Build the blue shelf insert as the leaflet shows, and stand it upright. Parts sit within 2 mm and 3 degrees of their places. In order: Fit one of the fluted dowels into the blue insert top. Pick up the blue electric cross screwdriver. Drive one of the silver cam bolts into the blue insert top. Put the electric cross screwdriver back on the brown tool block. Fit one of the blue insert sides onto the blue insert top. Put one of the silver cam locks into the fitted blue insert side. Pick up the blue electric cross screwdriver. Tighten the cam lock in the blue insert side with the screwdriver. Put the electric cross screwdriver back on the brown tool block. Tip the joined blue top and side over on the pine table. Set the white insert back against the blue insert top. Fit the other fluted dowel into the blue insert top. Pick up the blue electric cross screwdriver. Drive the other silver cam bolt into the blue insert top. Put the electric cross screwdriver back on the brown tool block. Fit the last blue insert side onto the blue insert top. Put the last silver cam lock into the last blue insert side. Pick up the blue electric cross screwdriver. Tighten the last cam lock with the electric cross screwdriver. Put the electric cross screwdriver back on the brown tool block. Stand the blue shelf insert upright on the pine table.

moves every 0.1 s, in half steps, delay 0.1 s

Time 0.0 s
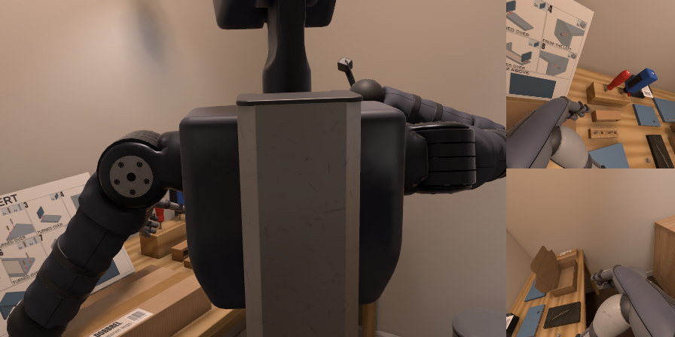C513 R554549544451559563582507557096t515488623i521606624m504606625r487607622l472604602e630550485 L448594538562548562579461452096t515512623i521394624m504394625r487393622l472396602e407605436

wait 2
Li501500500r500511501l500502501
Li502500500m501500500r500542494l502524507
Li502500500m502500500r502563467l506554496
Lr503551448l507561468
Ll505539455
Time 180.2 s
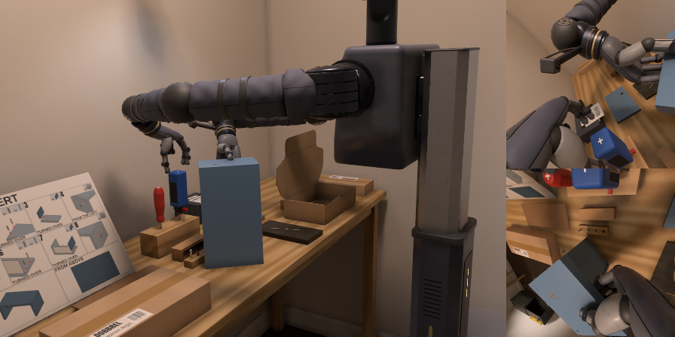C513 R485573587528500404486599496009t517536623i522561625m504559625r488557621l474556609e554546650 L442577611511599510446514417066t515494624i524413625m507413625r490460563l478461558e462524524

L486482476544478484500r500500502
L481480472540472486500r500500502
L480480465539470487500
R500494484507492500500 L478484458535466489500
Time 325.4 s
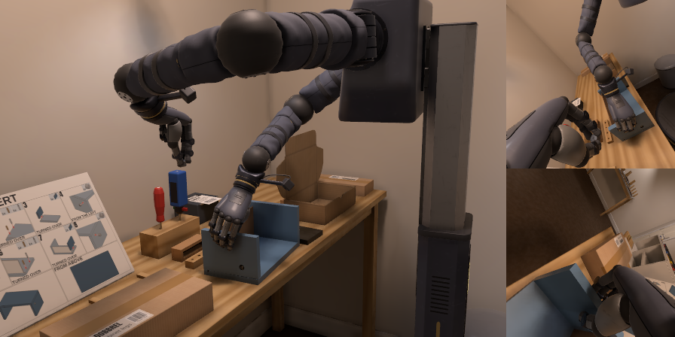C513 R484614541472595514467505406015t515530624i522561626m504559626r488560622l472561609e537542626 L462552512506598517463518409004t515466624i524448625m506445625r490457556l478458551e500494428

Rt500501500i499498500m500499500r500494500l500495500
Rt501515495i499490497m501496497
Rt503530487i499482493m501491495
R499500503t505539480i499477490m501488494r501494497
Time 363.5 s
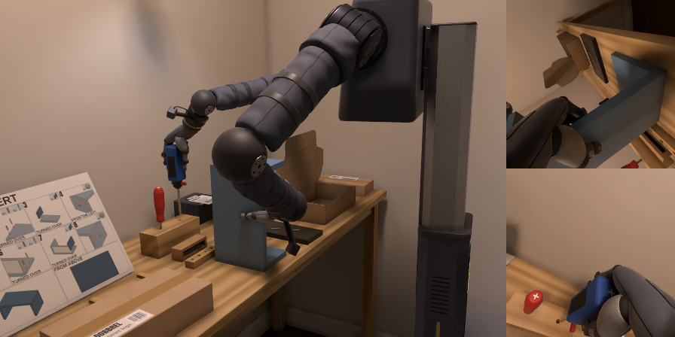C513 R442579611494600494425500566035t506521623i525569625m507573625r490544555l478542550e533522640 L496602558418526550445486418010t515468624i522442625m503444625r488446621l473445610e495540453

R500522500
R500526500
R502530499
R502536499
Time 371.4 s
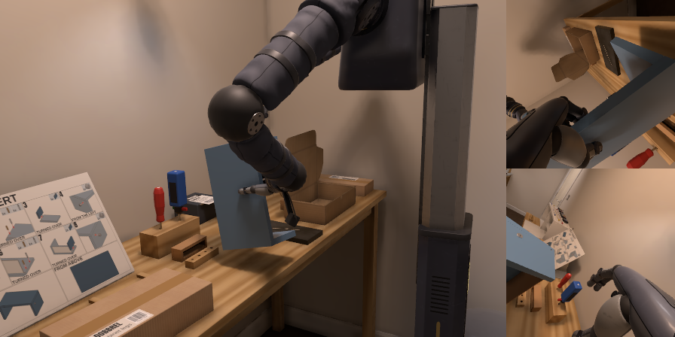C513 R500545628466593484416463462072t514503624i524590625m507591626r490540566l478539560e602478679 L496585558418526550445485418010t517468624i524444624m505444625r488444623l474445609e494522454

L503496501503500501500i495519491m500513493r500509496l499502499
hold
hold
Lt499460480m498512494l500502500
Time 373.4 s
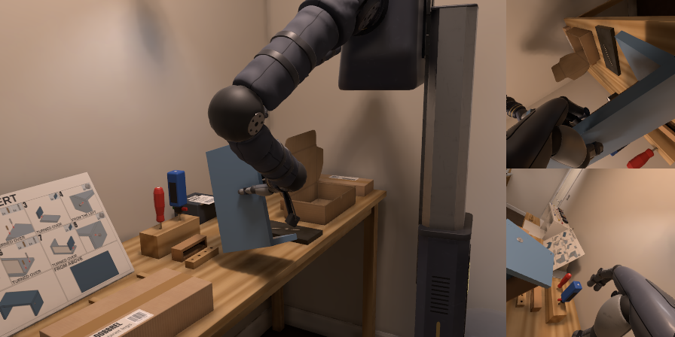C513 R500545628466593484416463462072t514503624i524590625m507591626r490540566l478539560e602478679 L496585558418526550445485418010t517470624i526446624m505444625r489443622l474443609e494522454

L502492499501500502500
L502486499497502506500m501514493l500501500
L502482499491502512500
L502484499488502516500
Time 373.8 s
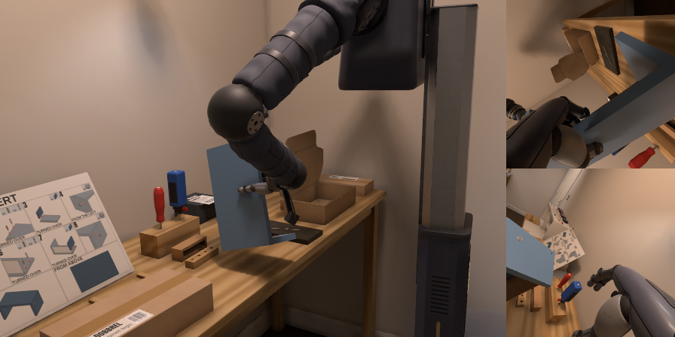C513 R500545628466593484416463462072t514503624i524590625m507591626r490540566l478539560e602478679 L496584558417525550445481419010t517470624i526446624m503444625r489444622l475443609e494522454

L504486500487502517500
L504488500483502519500
L504490500483502522500
L502490499483504522500
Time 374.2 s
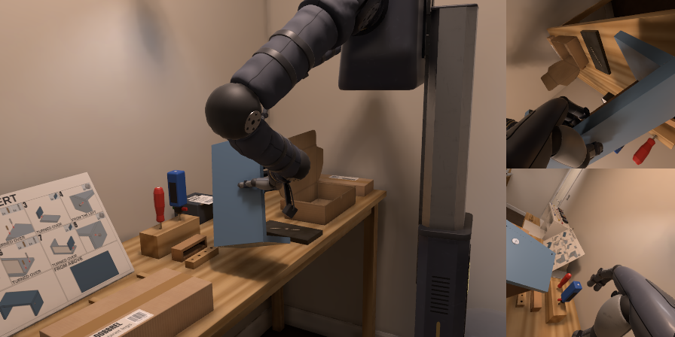C513 R500545628466593484416463462072t514503624i524590625m507591626r490540566l478539560e602478679 L496581558415520549448464423010t517470624i525446624m503444625r489444622l475443609e493521455

L502492499481504523500e488502519
L503494501480502525500
L504496500478502526500
L503496498477504525500
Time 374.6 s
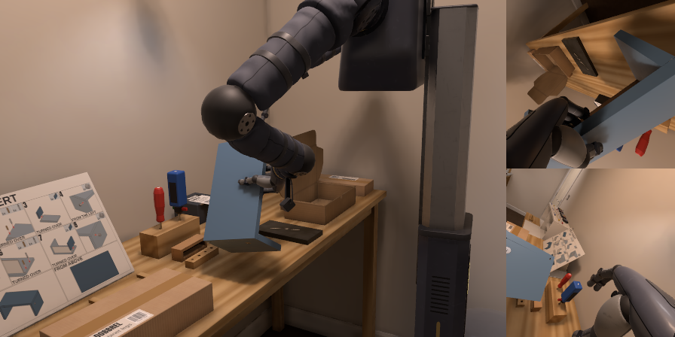C513 R500545628466593484415463462072t514503624i524590625m507591626r490540566l478539560e602478679 L496580558413512548454444431010t517469624i525445624m503444625r489444622l475443609e491522458

L502498499477504528500
L502498499477504528500
L502498499477504528500t499459479r501511494l498500500
L502498499477502528500e495512531
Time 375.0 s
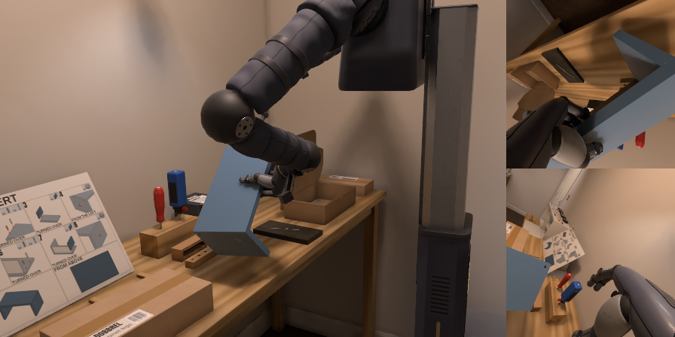C513 R500545628466593484415463462072t514503624i524590625m507591626r490540566l478539560e602478679 L496580557413504549465425445010t517469624i525445624m503444625r489444622l475444609e490524463

L502502499477502528500
L502506499477504528500r500509495l500501500
L502510499477504528500
L502514499477502528500
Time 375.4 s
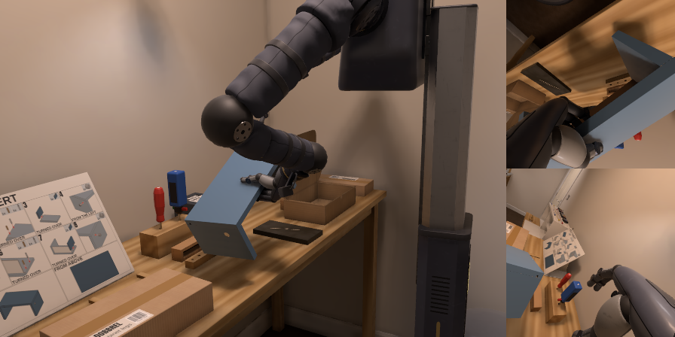C513 R500545628466593484415463462072t514503624i524590625m507591626r490540566l478539560e602478679 L496582557414496552480410461010t517469624i525445624m503444625r488445621l473444609e489527469

L502518499478502526500
L502520499479502524500
L502522499479502524500
L502522499481504523500e507516528
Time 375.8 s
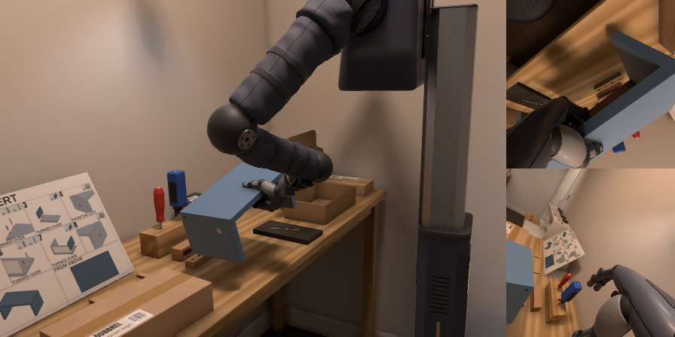C513 R500545628466593484415463462072t514503624i524590625m507591626r490540566l478539560e602478679 L496586557417490554497403477010t517469624i525445624m503445624r488445621l473445609e491532474

L502522499483504522500e507514528
L500522500483502519500
L501522497485502518500
L501522497487502517500
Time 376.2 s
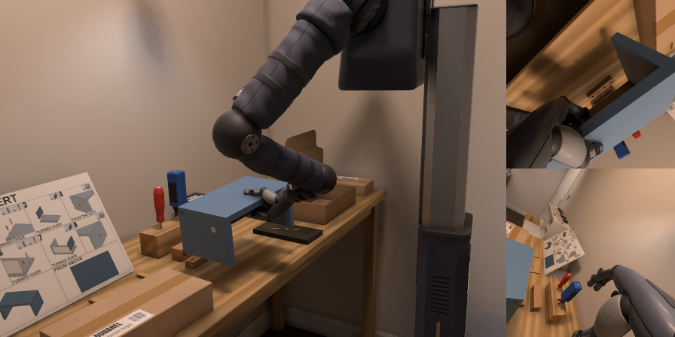C513 R500545628466593485416463462072t514503624i524590625m507591626r490540566l478539560e602478679 L497592557420486558511401490010t517469624i525445624m503445624r488446620l473445609e493535480

L500518500489500513500
L501510502495500507500t497459479m502512494r501506497l500501500
L502500499
hold
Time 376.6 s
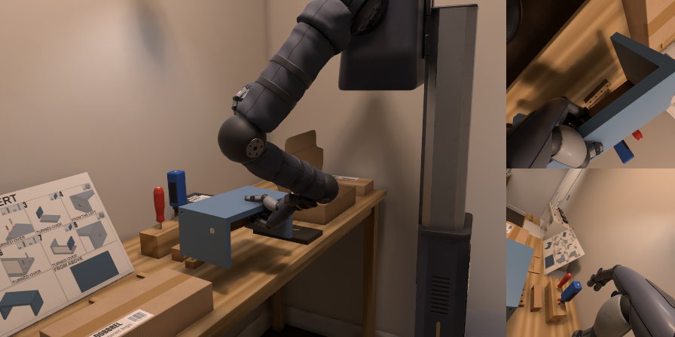C513 R500545628466593484415463462072t514503624i524590625m507591626r490540566l478539560e602478679 L497595557421483560518402497010t517469624i525445624m504445624r488446620l473445609e496538483

Lm500510496l500501500
L500496500499500503500
hold
hold
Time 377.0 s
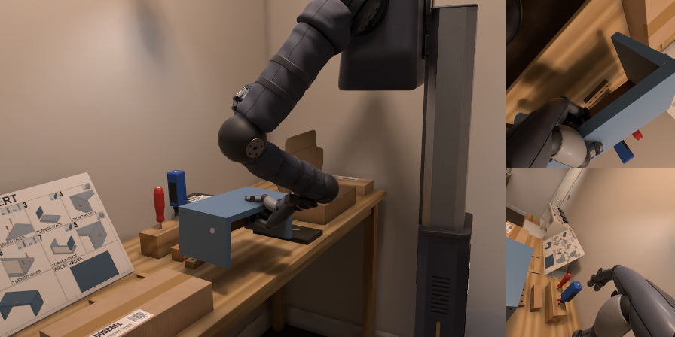C513 R500545628466593484416463462072t514503624i524590625m507591626r490540566l478539560e602478679 L497595557421484560518402497010t517469624i525445624m504444625r488445620l473446609e496538482

hold
hold
hold
L501508502501498502500
L501522502502496499500t497458478m501511495l500501500
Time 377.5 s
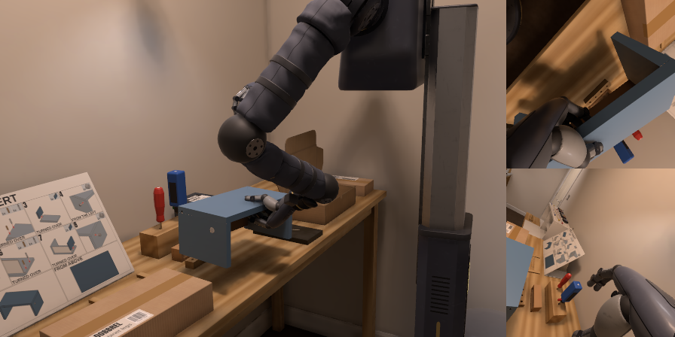C513 R500545628466593484416463462072t514503624i524590625m507591626r490540566l478539560e602478679 L497595557421484560518402497010t517469624i525445624m504444625r488445620l473446609e496538483

L501528502503496498500
L501526502503496498500
L501526502t497459478m499510496r501506497
L501526502502496499500
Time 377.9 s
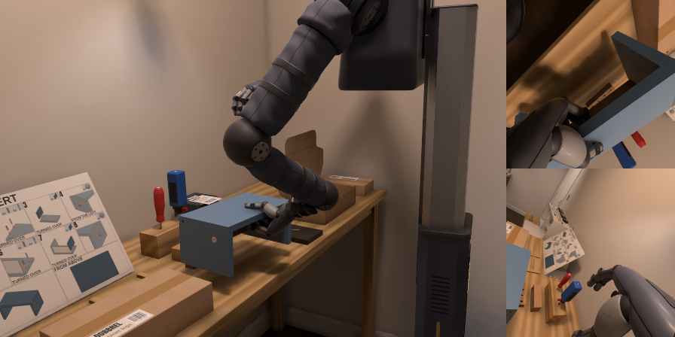C513 R500545628466593484415463462072t514503624i524590625m507591626r490540566l478539560e602478679 L496601557419484557516401496010t517469624i525445624m506444625r488445620l473447609e498540484

L500522500
L500520500503498501500t497458478m501511495r500505497l501500500
L500518500
L501516502e504504511
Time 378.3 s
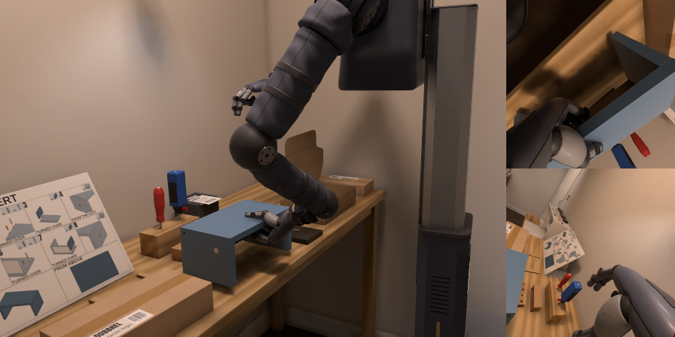C513 R500545628466593484415463462072t514503624i524590625m507591626r490540566l478539560e602478679 L496607557418485555515401495010t517469624i525444624m505444625r489445620l473447609e501543486

L502514499m499510496l501502499
L500510500
L500510500
L501506502m500511495r501505498l502501499
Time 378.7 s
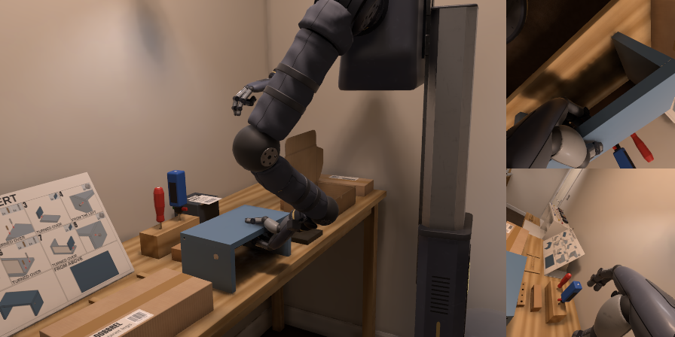C513 R500545628466593484416463462072t514503624i524590625m507591626r490540566l478539560e602478679 L496611558418484555515401495010t517469624i525444624m504444625r488445620l474447609e502544487

L502504499
hold
Lt496458478m501511495r500503499l500498500
hold
L500498500501500502500l497498501
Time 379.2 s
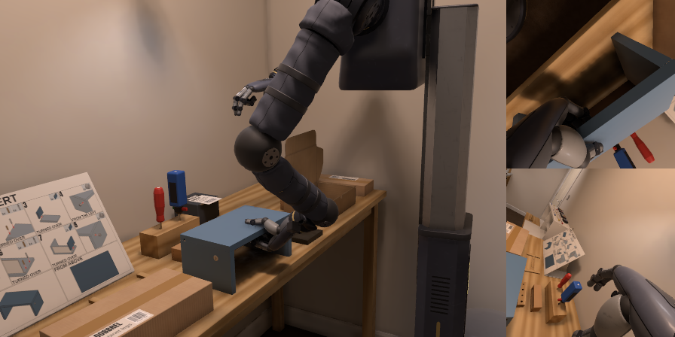C513 R500545628466593485416463462072t514503624i524590625m507591626r490540566l478539560e602478679 L496611558418484555515401494010t517470624i525445624m504445624r489445620l475447608e503544488

Ll497498501
hold
L500498500r501504499l500501500
L500496500501500502500
hold
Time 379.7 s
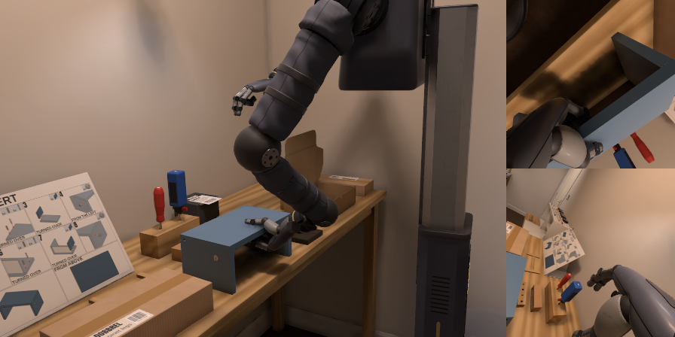C513 R500545628466593484416463462072t514503624i524590625m507591626r490540566l478539560e602478679 L496611558418484555515401494010t517469624i525445624m504445624r489445620l473445609e503544488

L500498500
hold
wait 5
L502500499500500500500t497475491i495512495m501506498r500502499
Lt499498500i499501500m500501500r500501500
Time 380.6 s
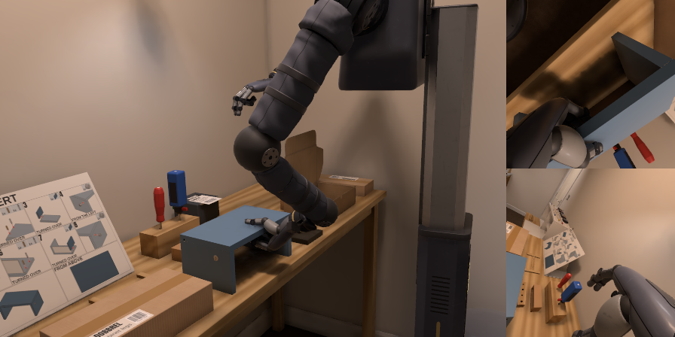C513 R500545628466593484416463462072t514503624i524590625m507591626r490540566l478539560e602478679 L496611558418484555515401493010t517469624i525445624m504445624r489445620l473446609e503544488

Lt500501500i501499500m500499500r500499500l500499500
Lt500502500i502497500m500497500r500497500l500497500
Lt500503499i502497500m500496500r500496500l500495500
Lt500505499i501493500m500492500r500492500l498489500
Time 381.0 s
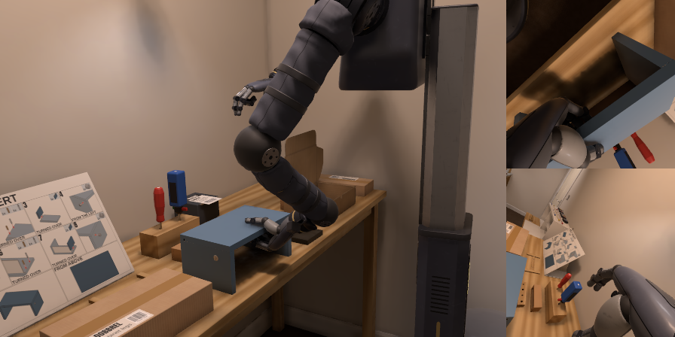C513 R500545628466593484416463462072t514503624i524590625m507591626r490540566l478539560e602478679 L496611558418484555515401493015t517472625i525442624m504442625r489443620l473444609e503544488

Lt499511499i499483501m500485500r500486501l499482501
L500500500t499516500i498478501m500484500r499482501l499480501
Lt499512500m500483500l499483500
Li497492500r499488500l501489499
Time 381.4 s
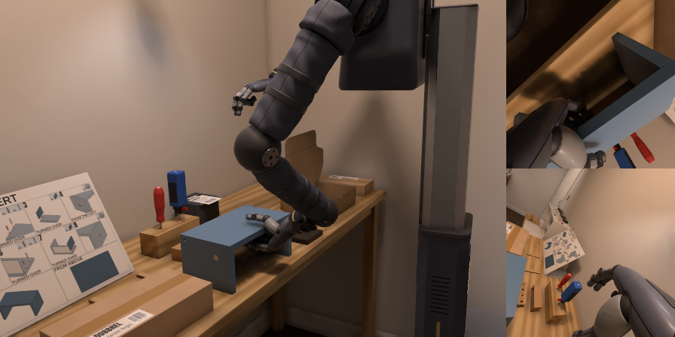C513 R500545628466593484416463462072t514503624i524590625m507591626r490540566l478539560e602478679 L496611558418484555515401493046t516485624i525423625m504426625r488426622l471424610e503544488

Ll501494499
Li498499500
hold
hold
Li499500500
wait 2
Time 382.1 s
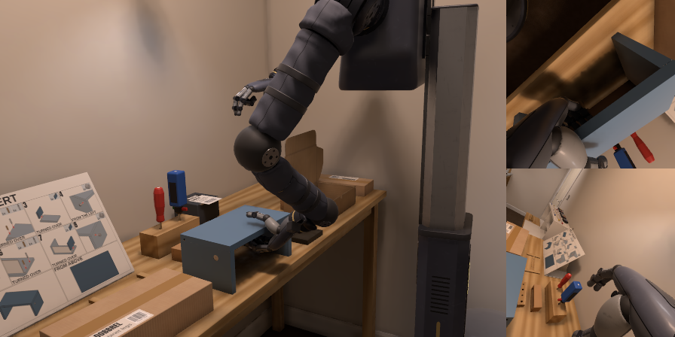C513 R500545628466593484416463462072t514503624i524590625m507591626r490540566l478539560e602478679 L496611558418484555515401493057t515489624i521418625m504418625r488417621l472416609e503544488

L502502499497500499500
L502504496
L502502499498500501500
L506498494
L516496488
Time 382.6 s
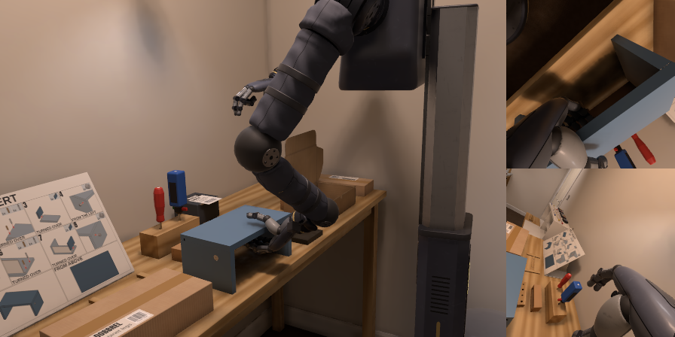C513 R500545628466593484416463462072t514503624i524590625m507591626r490540566l478539560e602478679 L496612558418485555515401495057t515489624i521418625m504418625r488417621l472416609e503544488

L529498478
L539500472
L544500468
L547500466
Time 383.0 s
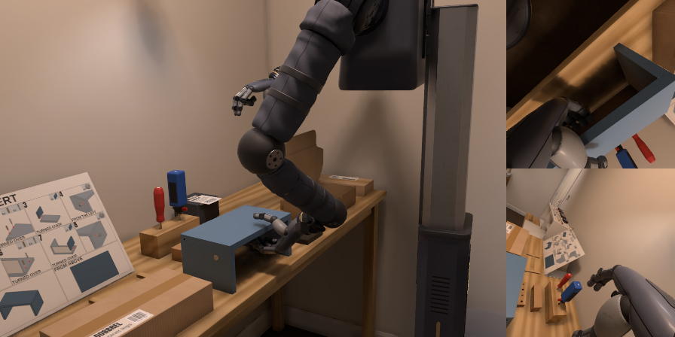C513 R500545628466593484416463462072t514503624i524590625m507591626r490540566l478539560e602478679 L502611554418485555515401495057t515489624i521418625m504418625r488417621l472416609e505545485

L545498462499500498500
L541492460496500493500e503498477
L533484458493500488500
L524478454488500484500
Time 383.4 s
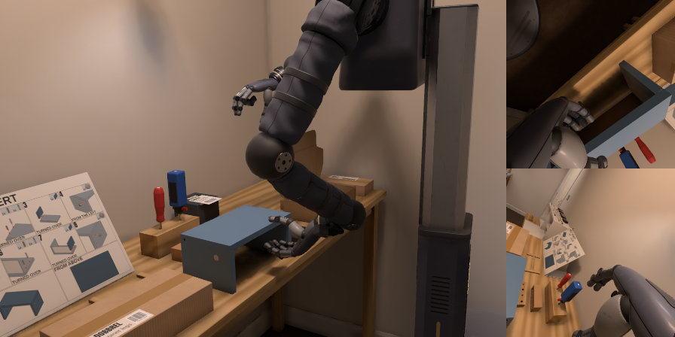C513 R500545628466593484416463462072t514503624i524590625m507591626r490540566l478539560e602478679 L512611545418488555512401496057t515489624i521418625m504418625r488417621l472416609e508546481

L520476451486500480500
L518474452486500480500
L516478463490500483500e491478457
L508488482495500491500
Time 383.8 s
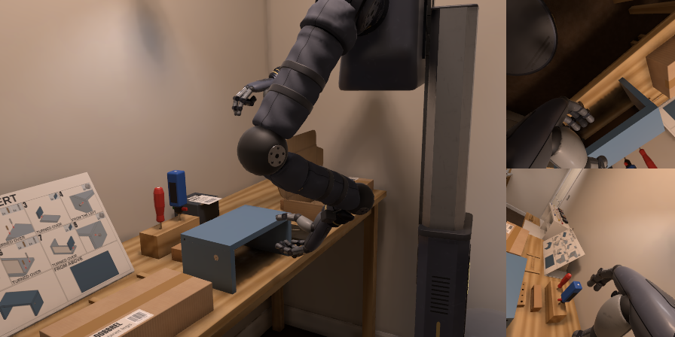C513 R500545628466593484416463462072t514503624i524590625m507591626r490540566l478539560e602478679 L517606535417505556498400506057t515489624i521418625m504418625r488417621l472416609e504541471

hold
hold
hold
hold
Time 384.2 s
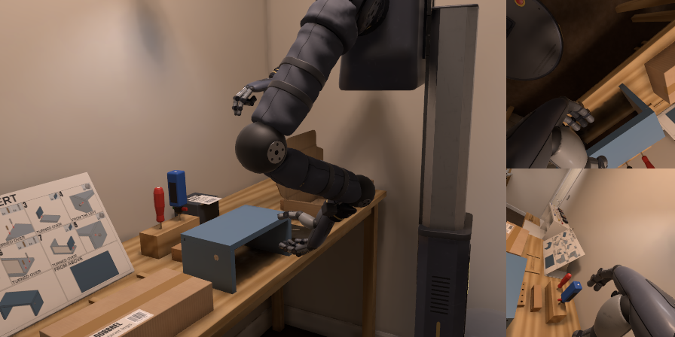C513 R500545628466593485416463462072t514503624i524590625m507591626r490540566l478539560e602478679 L518605533418509556495401508057t515489624i521418625m504418625r488417621l472416609e504540468

hold
L499502498
hold
hold
hold
